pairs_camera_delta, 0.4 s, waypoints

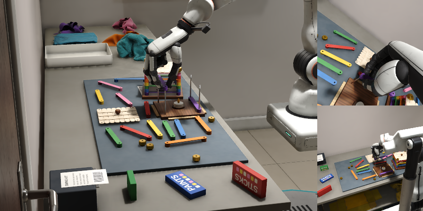R 18 -78 1817, 0 94 35, -98 7 -19, 11, tips 22 49 177, 34 81 178, 9 81 177, -15 61 79, -31 59 72. Base. Camera 711, 0 -93 -36

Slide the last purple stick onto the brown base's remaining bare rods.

position x=+0 y=+52 z=+20 rotation rx=+0.5 ry=-0.3 rz=-0.2 grip=-11 thumb thumb_x=+1 thumb_y=+18 thumb_z=-6 index index_x=-2 index_y=-9 index_z=-3 middle middle_x=-1 middle_y=-9 middle_z=-4 ring ring_x=+0 ring_y=+0 ring_z=+0 little little_x=+1 little_y=-1 little_z=+1 | base forward=+0 left=+0 turn_left=+0.0
